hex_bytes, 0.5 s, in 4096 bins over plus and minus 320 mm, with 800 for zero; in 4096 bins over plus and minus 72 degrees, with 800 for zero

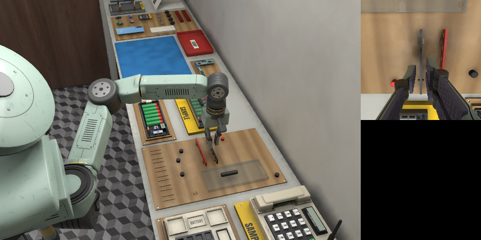R 118 905 899, 0 100 0, -97 0 -24, 16. Base. Camera 1783, 0 67 75, 100 0 0

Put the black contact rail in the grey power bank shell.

8017FF85F800800800DDD800800800
